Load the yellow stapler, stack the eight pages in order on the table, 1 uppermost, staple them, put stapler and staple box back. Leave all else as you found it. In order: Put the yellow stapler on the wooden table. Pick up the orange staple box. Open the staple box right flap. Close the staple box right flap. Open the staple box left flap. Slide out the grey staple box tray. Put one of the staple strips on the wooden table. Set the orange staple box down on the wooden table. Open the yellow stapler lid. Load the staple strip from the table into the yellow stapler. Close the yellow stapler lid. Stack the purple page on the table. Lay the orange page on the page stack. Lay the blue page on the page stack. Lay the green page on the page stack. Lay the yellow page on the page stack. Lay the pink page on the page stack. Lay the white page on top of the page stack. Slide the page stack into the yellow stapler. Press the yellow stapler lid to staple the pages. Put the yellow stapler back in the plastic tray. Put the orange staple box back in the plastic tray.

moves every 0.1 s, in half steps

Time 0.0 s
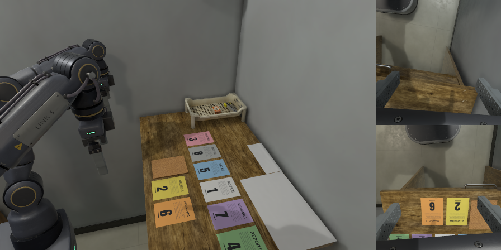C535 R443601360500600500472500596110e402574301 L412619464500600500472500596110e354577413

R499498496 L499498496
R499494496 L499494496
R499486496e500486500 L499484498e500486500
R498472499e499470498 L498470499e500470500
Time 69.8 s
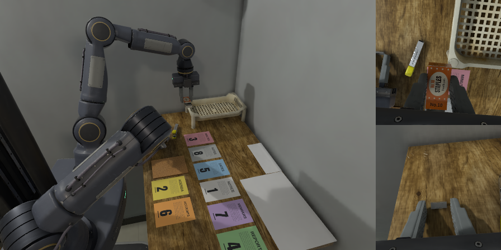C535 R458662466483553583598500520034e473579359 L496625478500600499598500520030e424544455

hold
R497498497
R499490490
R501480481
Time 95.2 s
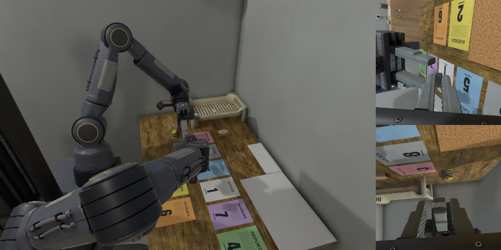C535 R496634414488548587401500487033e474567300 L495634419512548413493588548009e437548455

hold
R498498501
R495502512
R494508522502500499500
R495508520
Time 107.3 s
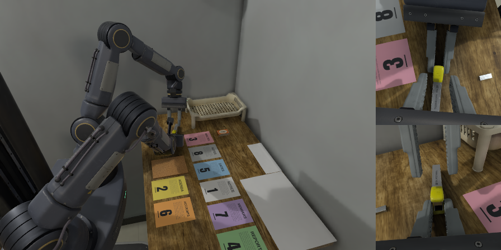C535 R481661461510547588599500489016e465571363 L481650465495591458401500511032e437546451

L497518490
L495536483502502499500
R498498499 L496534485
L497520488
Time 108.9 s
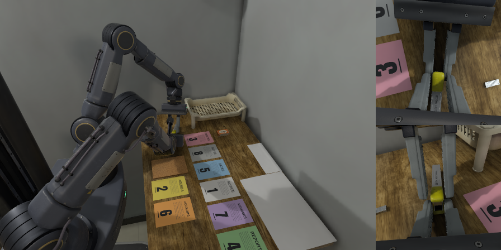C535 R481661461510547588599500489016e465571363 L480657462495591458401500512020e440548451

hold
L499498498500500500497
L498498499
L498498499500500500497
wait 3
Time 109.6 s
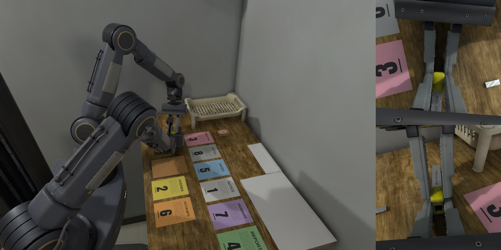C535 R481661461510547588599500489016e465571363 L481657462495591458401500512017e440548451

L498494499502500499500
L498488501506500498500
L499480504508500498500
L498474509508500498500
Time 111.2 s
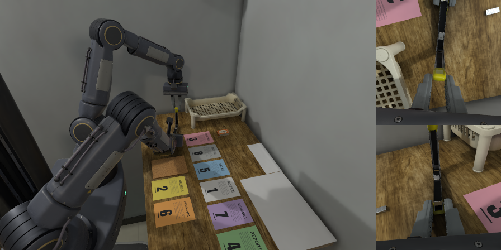C535 R481661461510547588599499489016e464571364 L484643491500600498401500511018e432544448

L503530534516500500500
L503530526514502498500
R498498499 L500528516510502499500
L500522508506500498500
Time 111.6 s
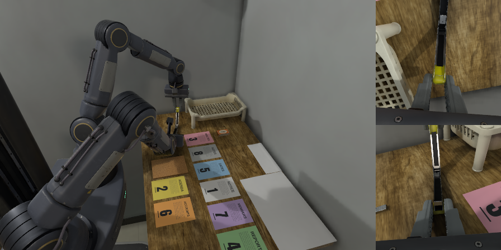C535 R481661461510547588599499489016e465571363 L485647497501600508401500512018e436545449

L498514501
L496508495500500500500
hold
hold
L498498499500500500500
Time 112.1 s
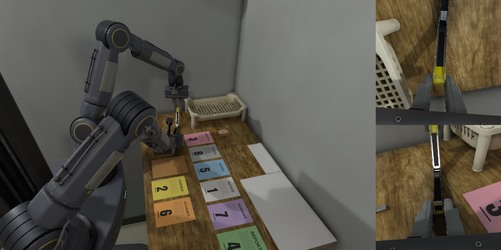C535 R481661461510547588599499489016e464571363 L485648498502600509401501512017e436545449

hold
hold
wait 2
L499498496500500500510
L499498496500500500507
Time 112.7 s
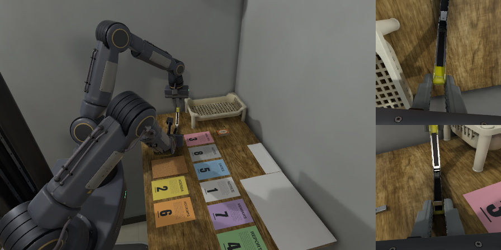C535 R481661461510547588599500489016e464571363 L485648499501600509401500512017e436545449

hold
hold
hold
hold
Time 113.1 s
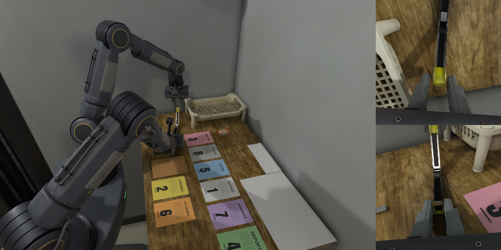C535 R481661461510547588599500489016e464571363 L485648498501600509401500512024e436545449

L497494497
L496482493
L493470489498504501500
L484470479499516502500
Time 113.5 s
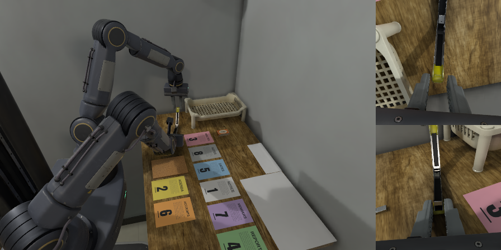C535 R481661461510547588599500489016e464571363 L484644497501600509401500514024e434544448

L475480468499530502500
L463494454499546502500
L454502444497558503500
L450504439497562503500
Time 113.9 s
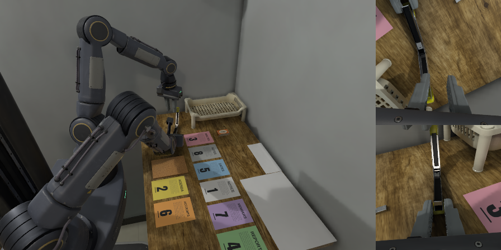C535 R481661461510547588599500489016e464571363 L476643487502600506413499549024e422541448

L448504437497562503500
L448504437497562503500
L449504441495562504500
L451506441495562505500
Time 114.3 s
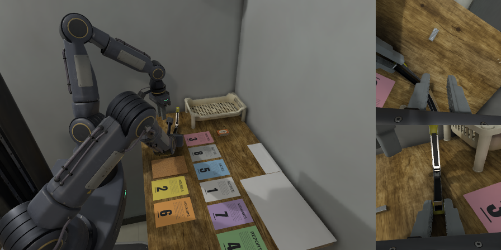C535 R481661461510547588599500489016e464571363 L465645474502600503445499583024e406540449

L452512445497560505500
L460528453499550502500
L469544463497538503500
L482550480499524502500
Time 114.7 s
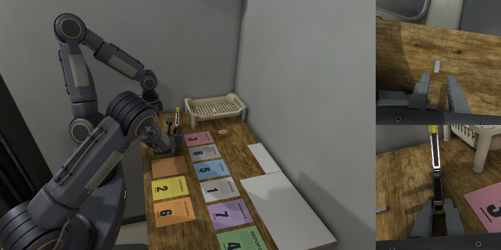C535 R480661461510547588599500489016e465571363 L458651466500600501475499597024e401540450

L492544494500512500500
L497526497
hold
hold
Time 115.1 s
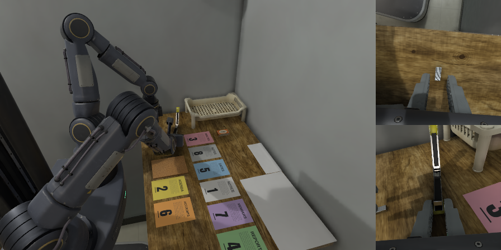C535 R481661461510547588599500489016e465571363 L458657465500600501480500598024e407540449

L498496499500500500500
hold
L499504498500500500495
L499524498
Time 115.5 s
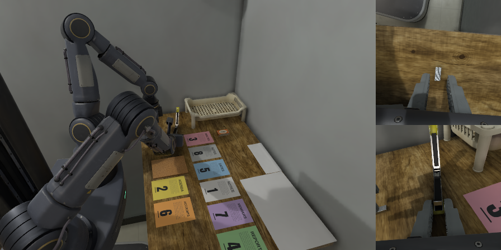C535 R480661461510547588599500489016e464571363 L458658465500600500480500598022e408540449

L499538498
L498530499
L497514497
L497504497
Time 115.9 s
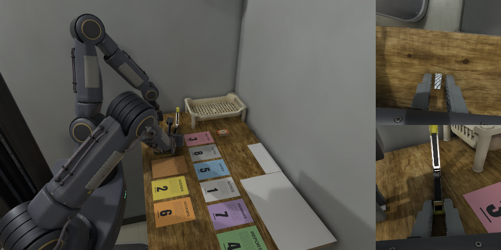C535 R481661461510547588599500489016e465571363 L458664465500600500480500598019e416540449

hold
hold
L498498499
L498494499
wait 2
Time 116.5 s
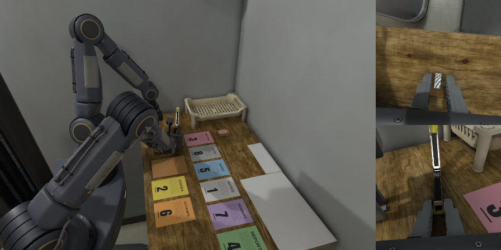C535 R481661461510547588599500489016e465571363 L458663465500600500480500598019e415540449

hold
L499498496500500500490
hold
hold
L498498499
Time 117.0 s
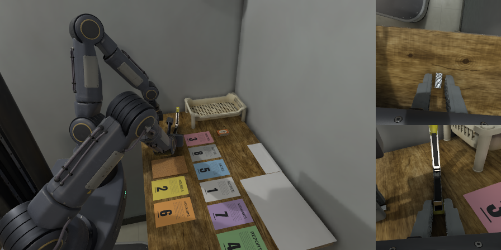C535 R481661461510547588599500489016e465571363 L458663465500600500480500598011e415540449

hold
L498498499500500500497
hold
hold
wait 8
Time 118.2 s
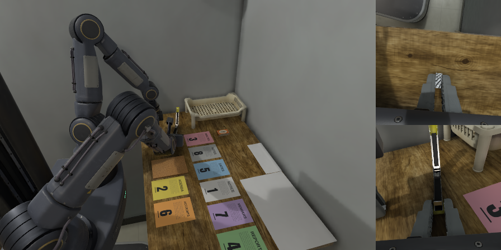C535 R481661461510547588599500489016e465571363 L458663465500600500480500598009e415540449

L499474498498488499500
L501452498495474497500
L510450499491462496500
L521462502489454497500
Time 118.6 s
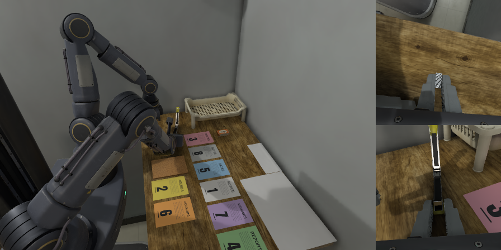C535 R480661461510547588599499489016e464571363 L459656465502600496464504593009e407540449

L530476504488446495500
L536486505488440495500
L539492506486438495500
L543496507486436495500
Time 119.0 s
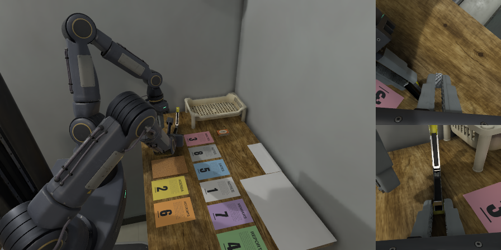C535 R481661461510547588599500489016e465571363 L467652466508599489428514568009e410540449

L546496508486434493500
L544496509488438493500
L539498508488442495500
L533500506488448495500
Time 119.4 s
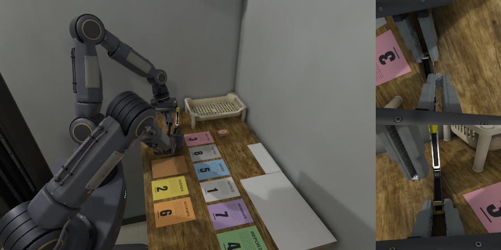C535 R481661461510547588599500489016e464571363 L475652469517597486407521532009e417540449

L526506503493464496500
L519512501497482497500
L512520497e536504494
L505522495
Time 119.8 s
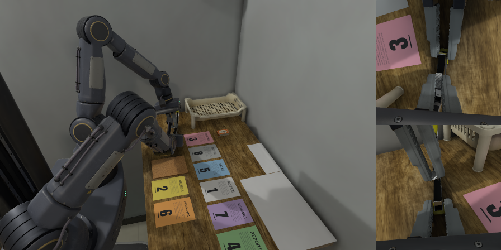C535 R481661461510547588599500489016e464571363 L481654470523596485403524508009e423541448

L500512494
L499502496500500500500
hold
L498498499
hold
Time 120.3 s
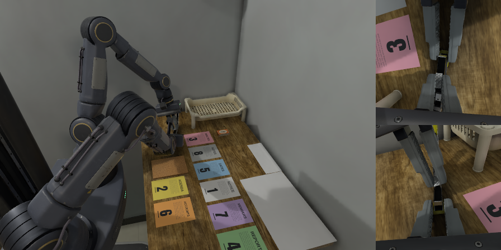C535 R481661461510547588599500489016e464571363 L481657469523596485403524509009e425542448

L498502499
L499504498
L499504496
L497502497500498500500
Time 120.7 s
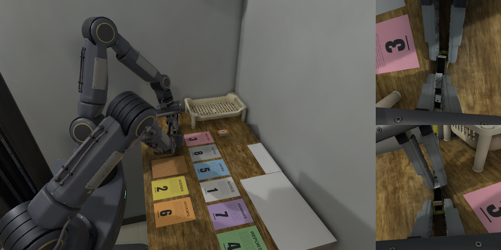C535 R481661461510547588599500489016e464571363 L482658469523596485403524509009e426542448

hold
L496500499
hold
L496498499501502502500
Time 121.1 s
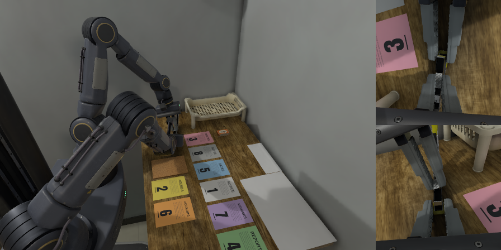C535 R481661461510547588599500489016e464571363 L481658469523596485403524508009e426542448

L497498497502502514500
L497500497505502526500
L499500498506504531500
L499500498504504530500
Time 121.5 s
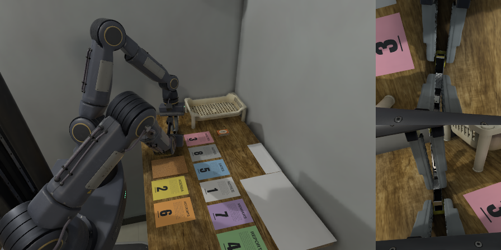C535 R481661461510547588599500489016e464571363 L481658469506599487401508510009e433543445

L499500498503502518500
hold
hold
hold
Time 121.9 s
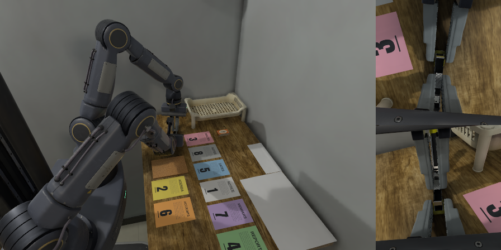C535 R481661461510547588599500489016e464571363 L481659469498599489401500511009e438544444

hold
L499498498498500501510
R498498499500500500505
hold
hold
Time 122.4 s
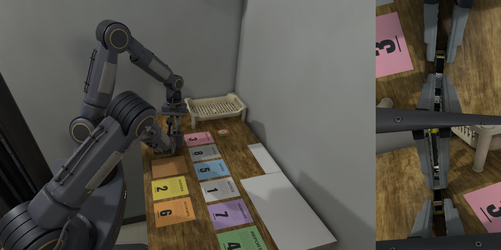C535 R481661461510547588599500489016e464571363 L481659469498599488401499511009e438544444

hold
hold
L498496499
L498484499
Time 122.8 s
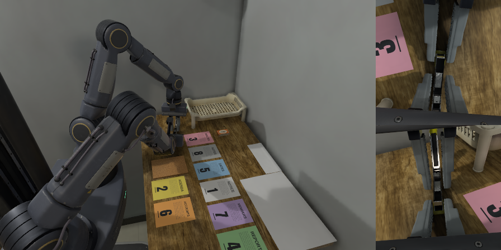C535 R480661461510547588599500489016e464571363 L481658469498599488401499511019e438544444

L498470501
L499464502
L499468502
L498480501
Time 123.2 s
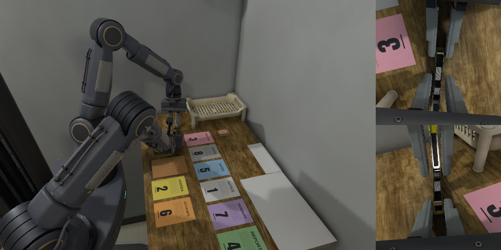C535 R480661461510547588599500489016e464571363 L481652470498599488401500511019e433542444

L498492499
hold
L499498498
L498494501502500499481
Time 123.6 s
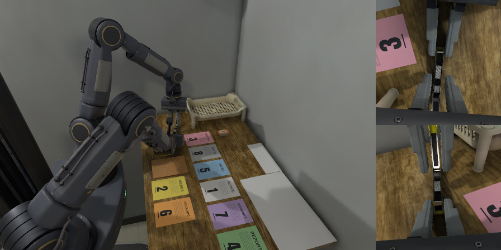C535 R480661461510547588599500489016e464571363 L482651470498599488401499511019e433542444

L501482518506500498500
L503466543510500497500
L507452564514500496500
L509448578518500497500
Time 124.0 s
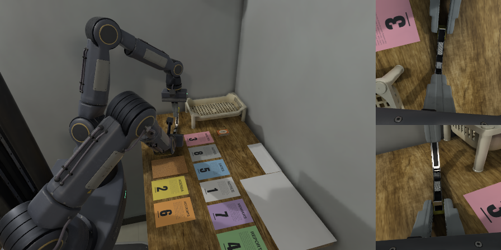C535 R480661461510547588599500489016e464571363 L483644481500600496401501511000e430542444

L507458581522500498500
L509472578526500497500
L508486576526500497500
L507494573526500497500
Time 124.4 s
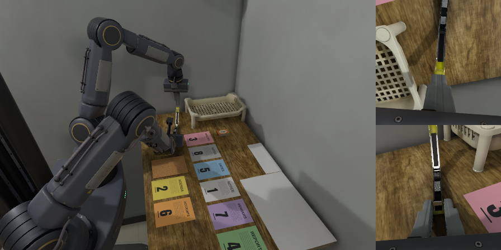C535 R480661461510547588599500489016e464571363 L485639496501599511401500511000e432542444

L504508553520500497500
L501522527514500498500
L499532502
L497534488
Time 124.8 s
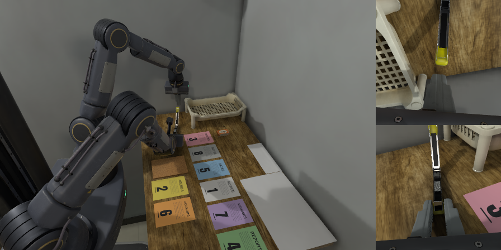C535 R480661461510547588599500489016e464571363 L486644503502598522401500511000e437544444

L496526476498500499500
L495512466494500500500
L492490455486500502500
L491474442478500502500
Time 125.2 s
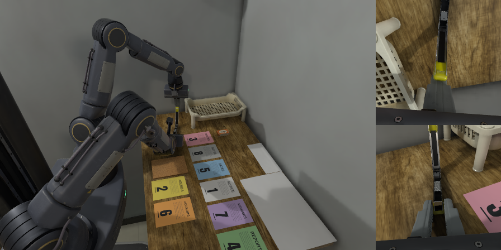C535 R480661461510547588599500489016e464571363 L484645496502599515401500511000e436543444

L492472440472500503500
L493480444466500505500
L491490442464500504500
L490498441464500504500
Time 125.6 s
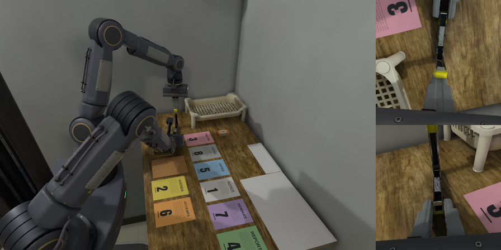C535 R481661461510547588599500489016e464571363 L483642484499599490401500511000e432543446

L490508439462500504500
L493516442464500504500
L491524444468500505500
L492526446472500503500
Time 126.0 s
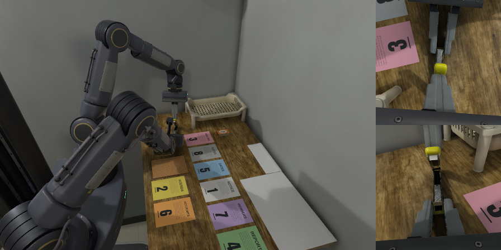C535 R481661461510547588599500489016e464571363 L482646472496594465401500511000e436545449

L491526451480500503500
L492524456490500501500
L494520464
L497516472
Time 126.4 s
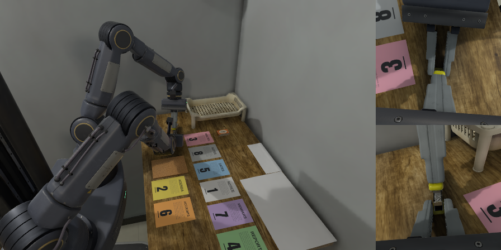C535 R480661461510547588599500489016e464571363 L481652463496591459401500511000e438546449

L497516480500500500500
L496516486
L496508493
hold
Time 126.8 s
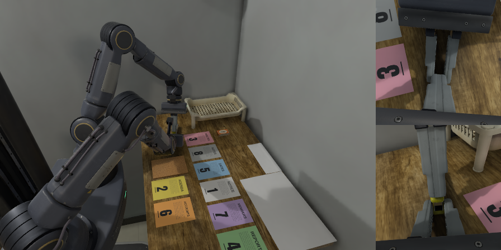C535 R480661461510547588599500489016e464571363 L481654461495591458401500511000e440547449

hold
hold
R499498498500500500540 L500476508500500500540
R499498498500500500540 L501454520500500500540
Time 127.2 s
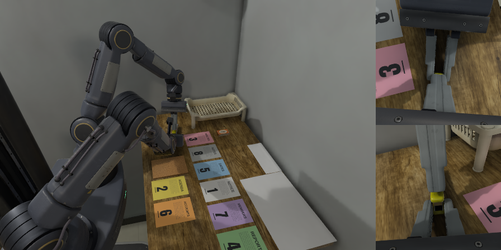C535 R481661461510547588599500489016e464571363 L481651462495591458401500511000e439546449

R498498499502500499540 L506444531506496500540
R497496497502500499540 L512450538515490500540
R496484485500500500540 L517460539521486501540e488490485
R497468474498500501540 L517468541525482501540
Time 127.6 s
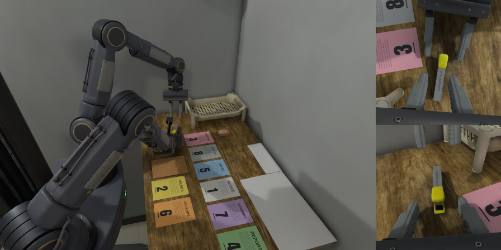C535 R480659459510547588599500489056e464570362 L484642471498595469400499503036e434544447

R501462465496500499540 L519472540529480500540
R504462460494498500540 L520476542529480500540
R508466454488496501540 L518478535525482500540
R515472450484496500540 L513482525519486501538
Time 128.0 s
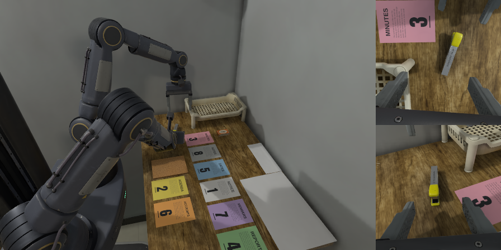C535 R482652451508553584600499491075e465563351 L488637479500599487401499489094e433542444

R515476450483496498540 L510484522516490500500
R519474449483494498528e579550379 L508486523515490500500
R525470446481496499500e587574371 L505488517513492501500
R527468439481496499500e558564393 L506492513511494501500
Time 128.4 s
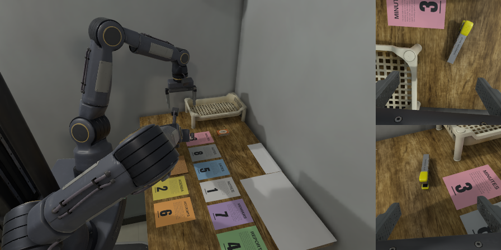C535 R488646439507564576600497494110e479571328 L490634484500600498402500482110e433542443

R524470437479494499500e529540422 L505492509508494500500
R529474424473492499500 L500494506
R539476407468490498500
R545488397466490499500
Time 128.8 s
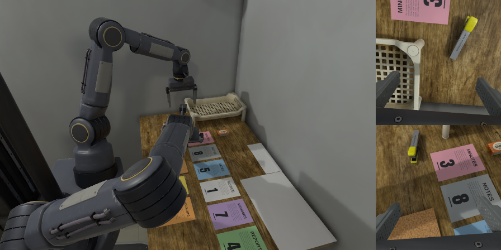C535 R495641422504578562600495501110e482576312 L491634486500600500402500480110e434542442

R548500396467492501500
R553510397467492501500
R553516399468492498500
R555520396468492498500
